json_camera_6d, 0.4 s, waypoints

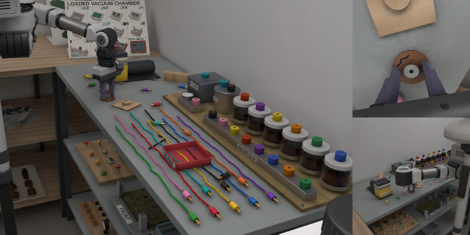R -265 -88 1770, -4 91 41, -58 32 -75, 36. Base. Camera 680, 5 -91 -41
{"arm": {"position": [-0.265, -0.088, 1.770], "rotation": [0.817, 0.267, -0.512, -0.576, 0.317, -0.754], "gripper": 0.036}, "base": [0.000, 0.000, 0.000]}

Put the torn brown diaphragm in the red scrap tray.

{"arm": {"position": [-0.266, -0.088, 1.769], "rotation": [0.816, 0.267, -0.512, -0.576, 0.317, -0.754], "gripper": 0.025}, "base": [0.000, 0.000, 0.000]}
